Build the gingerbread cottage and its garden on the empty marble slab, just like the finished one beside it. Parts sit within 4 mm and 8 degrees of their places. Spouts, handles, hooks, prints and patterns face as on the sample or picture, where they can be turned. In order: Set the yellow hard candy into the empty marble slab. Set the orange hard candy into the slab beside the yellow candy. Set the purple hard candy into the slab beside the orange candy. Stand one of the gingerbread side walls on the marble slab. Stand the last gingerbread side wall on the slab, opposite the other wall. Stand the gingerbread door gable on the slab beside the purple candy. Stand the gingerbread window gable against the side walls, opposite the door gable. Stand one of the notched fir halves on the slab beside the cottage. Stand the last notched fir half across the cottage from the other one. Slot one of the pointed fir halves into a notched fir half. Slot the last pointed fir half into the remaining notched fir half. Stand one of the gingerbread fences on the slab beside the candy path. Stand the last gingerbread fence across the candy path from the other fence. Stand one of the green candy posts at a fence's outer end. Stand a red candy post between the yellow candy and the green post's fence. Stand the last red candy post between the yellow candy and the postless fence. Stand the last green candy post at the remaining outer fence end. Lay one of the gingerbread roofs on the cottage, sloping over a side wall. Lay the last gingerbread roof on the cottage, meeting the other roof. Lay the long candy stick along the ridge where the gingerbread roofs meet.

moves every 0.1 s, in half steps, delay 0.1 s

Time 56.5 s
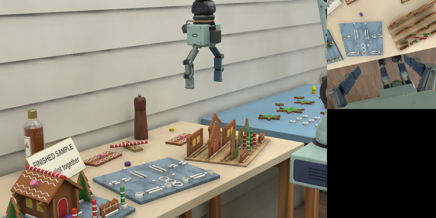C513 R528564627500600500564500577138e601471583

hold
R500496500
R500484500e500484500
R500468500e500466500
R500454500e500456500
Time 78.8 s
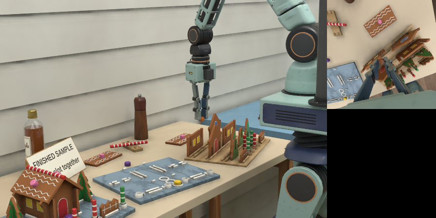C513 R530602691500600501579499561019e562460652

R464514394
R465512396
R465512396
R465514396
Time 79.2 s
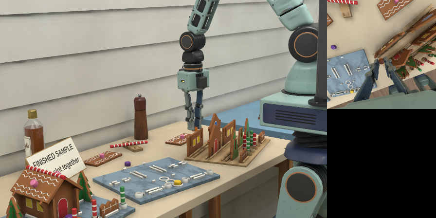C513 R522605668501600500578499562019e557459641

R466516395
R465514396
R465512396
R466512395
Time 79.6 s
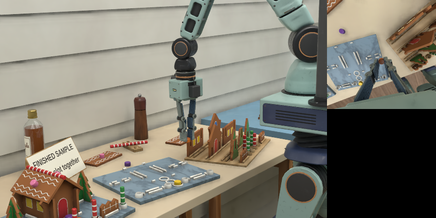C513 R514608645501600501578499562019e552460629

R465512396
R465514396
R467516397
R469520402
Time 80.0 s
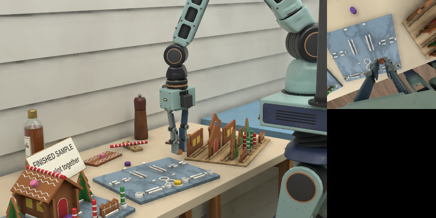C513 R506611622501600501578499562019e548464615

R475534426
R485548451
R493540478
R497526492
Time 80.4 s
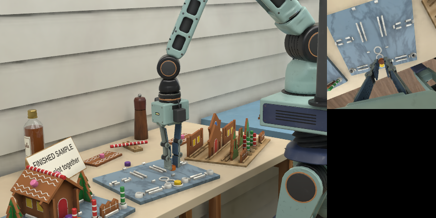C513 R501618606501600501578499562019e542471605

R501512498
R500506500
hold
hold
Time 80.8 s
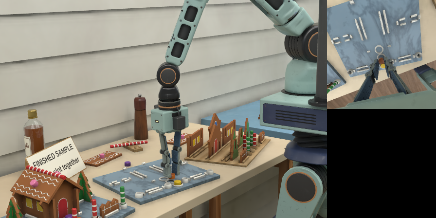C513 R501622605500600500578500562019e540473604

hold
R498506506500502500500
R495512509
R495514507502500501500
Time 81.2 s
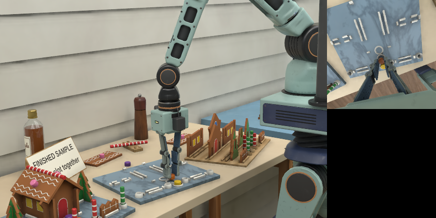C513 R500623605500600500579500561019e540474605

R497514503
R500512500
R500510500
R500506500
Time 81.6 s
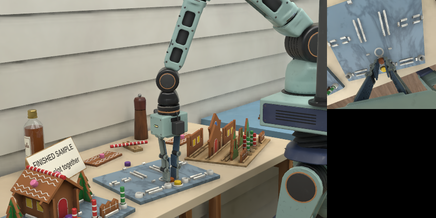C513 R500625606500600501579499562019e538476604

hold
hold
R500500500
hold
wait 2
